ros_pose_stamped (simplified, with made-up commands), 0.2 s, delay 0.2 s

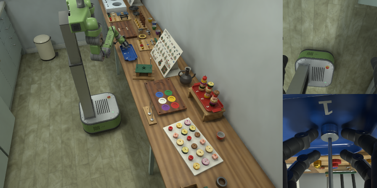R 431 202 885, 56 -4 -82, 8 100 1, 31, tips 18 -23 147, 18 24 147, -18 23 147, -18 -23 147. L 95 750 933, 0 0 -100, 100 10 0, 126, tips 18 74 147, 18 -74 147, -18 -74 147, -18 74 147. Base. Camera 4 -1731 2141, 20 67 -71, 96 -29 0
right_pose: {position: {x: 0.4312, y: 0.2016, z: 0.8847}, orientation: {x: 0.041, y: 0.954, z: -0.009, w: 0.296}}
right_gripper: {position: 0.0308}
right_thumb: {thumb_x: 0.0184, thumb_y: -0.0231, thumb_z: 0.1468}
right_index: {index_x: 0.0184, index_y: 0.0236, index_z: 0.1465}
right_middle: {middle_x: -0.0184, middle_y: 0.0231, middle_z: 0.1466}
right_ring: {ring_x: -0.0184, ring_y: -0.0230, ring_z: 0.1465}
left_pose: {position: {x: 0.0950, y: 0.7502, z: 0.9332}, orientation: {x: 0.672, y: 0.740, z: 0.000, w: 0.001}}
left_gripper: {position: 0.1261}
left_thumb: {thumb_x: 0.0184, thumb_y: 0.0740, thumb_z: 0.1466}
left_index: {index_x: 0.0184, index_y: -0.0740, index_z: 0.1466}
left_middle: {middle_x: -0.0184, middle_y: -0.0740, middle_z: 0.1466}
left_ring: {ring_x: -0.0184, ring_y: 0.0741, ring_z: 0.1465}
base: {forward: 0.0000, left: 0.0000, turn_left: 0.000}

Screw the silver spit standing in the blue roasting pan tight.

right_pose: {position: {x: 0.4287, y: 0.2107, z: 0.8845}, orientation: {x: -0.368, y: 0.881, z: 0.115, w: 0.275}}
right_gripper: {position: 0.0307}
right_thumb: {thumb_x: 0.0184, thumb_y: -0.0232, thumb_z: 0.1468}
right_index: {index_x: 0.0184, index_y: 0.0239, index_z: 0.1460}
right_middle: {middle_x: -0.0184, middle_y: 0.0229, middle_z: 0.1467}
right_ring: {ring_x: -0.0184, ring_y: -0.0231, ring_z: 0.1467}
left_pose: {position: {x: 0.0949, y: 0.7498, z: 0.9335}, orientation: {x: 0.672, y: 0.740, z: 0.000, w: 0.000}}
base: {forward: -0.0001, left: 0.0000, turn_left: 0.000}
